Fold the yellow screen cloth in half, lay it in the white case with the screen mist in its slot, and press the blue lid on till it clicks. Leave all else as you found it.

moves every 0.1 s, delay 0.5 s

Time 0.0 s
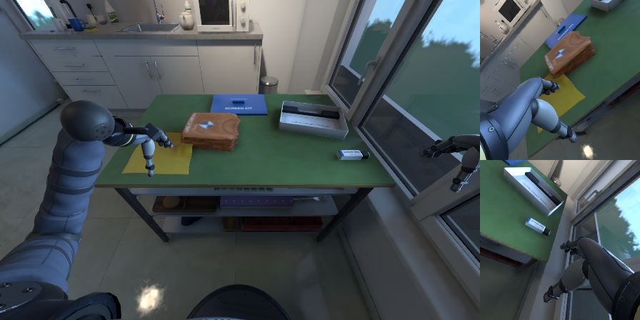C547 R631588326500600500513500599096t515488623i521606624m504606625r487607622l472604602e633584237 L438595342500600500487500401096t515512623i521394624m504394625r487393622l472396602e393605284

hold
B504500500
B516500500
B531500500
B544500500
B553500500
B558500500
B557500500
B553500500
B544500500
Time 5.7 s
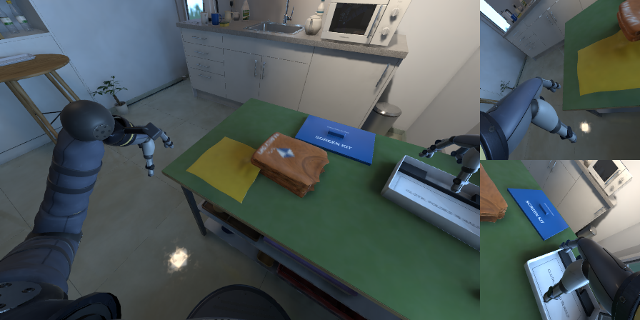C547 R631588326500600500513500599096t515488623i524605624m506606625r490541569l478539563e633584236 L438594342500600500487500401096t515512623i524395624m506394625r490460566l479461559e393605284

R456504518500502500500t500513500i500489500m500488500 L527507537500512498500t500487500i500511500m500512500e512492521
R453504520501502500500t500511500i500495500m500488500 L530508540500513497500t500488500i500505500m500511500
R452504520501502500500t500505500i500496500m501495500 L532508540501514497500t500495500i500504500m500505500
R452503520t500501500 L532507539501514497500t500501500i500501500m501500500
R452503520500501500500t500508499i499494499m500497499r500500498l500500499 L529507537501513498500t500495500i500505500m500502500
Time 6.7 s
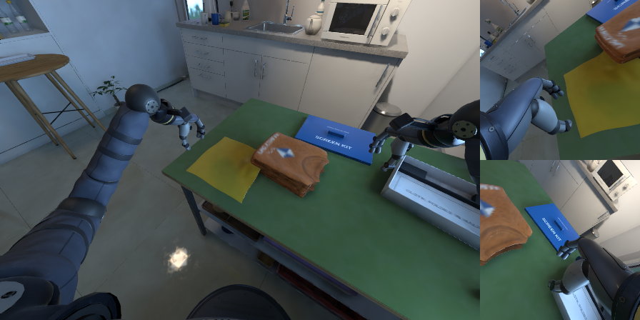C547 R597591340500600501517499599055t515512624i524581625m507582625r490540566l479539560e625590257 L460600370505600498456500410057t515489624i524419625m506417625r490460566l479461559e403600299

R452504520500502500500 L501517501500500500500
R452504519501502500500 L500509499
R452503519
R452503519501502501500
R454505519
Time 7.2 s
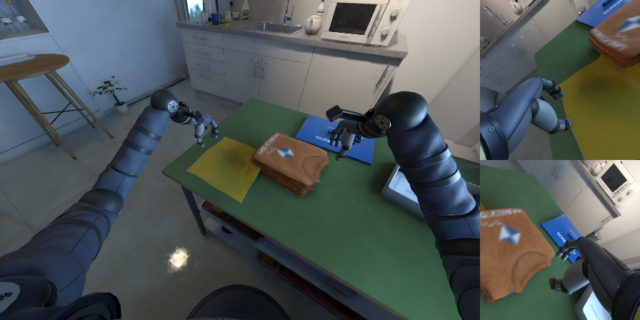C547 R568593352501600501520499598051t515514624i523580625m506580626r490540566l479539560e608593281 L468611380507600498446502416052t515487624i524420625m506420625r490460566l479461559e412601304

R457507518500501500500
R466510514
R482515507501501500500
R495515502
R501508499
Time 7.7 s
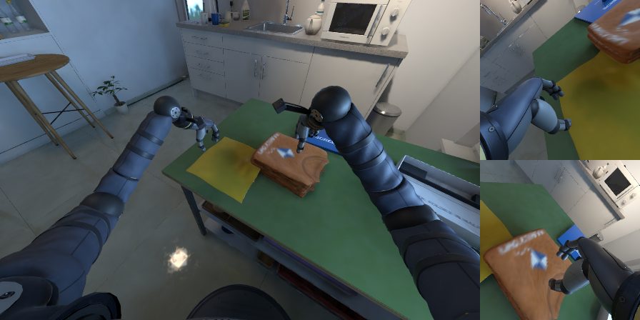C547 R542595362500600502524498597052t515514624i523580625m506580625r490540566l479539560e588593295 L468613380507600498446502416052t515487624i524420625m506420625r490460566l479461559e412602303

hold
R500500500
hold
R501504500 L500504500
R500513500 L500514500
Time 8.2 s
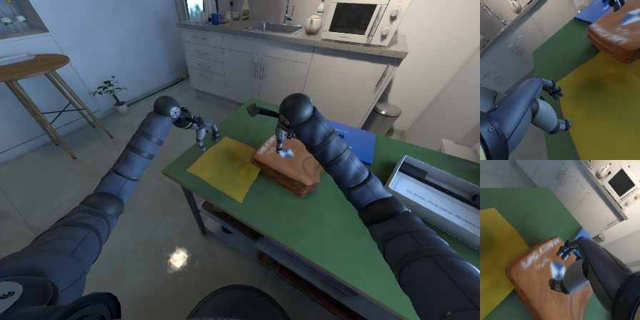C547 R533601366501600502525498597052t515514624i523580625m506580625r490540566l479539560e581594297 L468613380507600498446502416052t515487624i524420625m506420625r490460566l479461559e411602303

R500519500 L500520500
R500517500 L500520500
R500512500 L500517500
R500510499 L500514500
R500509499 L500510500
